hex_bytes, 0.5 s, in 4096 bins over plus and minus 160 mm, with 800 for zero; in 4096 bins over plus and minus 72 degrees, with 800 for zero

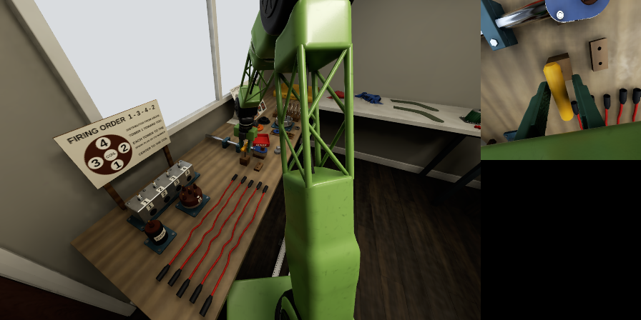R 26 514 701, 0 100 0, 89 0 -46, 34. Base. Head -4 40. Camera 605, 0 64 77, 100 0 0

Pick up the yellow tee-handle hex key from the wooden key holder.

8087FB94A8037FC801AB3800800800800800
